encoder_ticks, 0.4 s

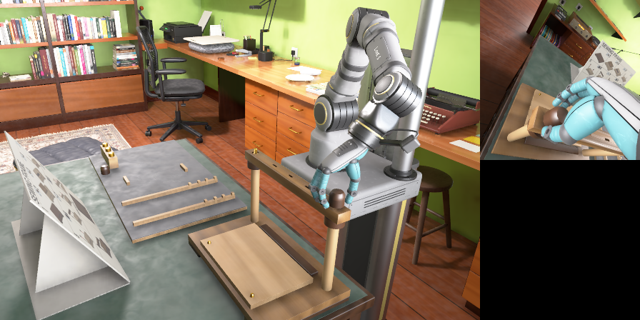R joints -82 18 -26 94 -29 63 93, 360 345 245, -1 6 -100, 93 -36 -4, 34, tips 12 15 104, 20 61 105, 6 62 105. Torso joints 592. Base. Camera 827 815 620, -44 -79 -42, -87 49 0
1113,2255,1757,3118,1713,2765,3106,34,12,15,104,20,61,105,6,62,105,592,0,0,2048

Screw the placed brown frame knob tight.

1259,2097,1824,3301,1918,2402,2328,35,12,15,104,20,63,105,6,63,105,592,0,0,2048
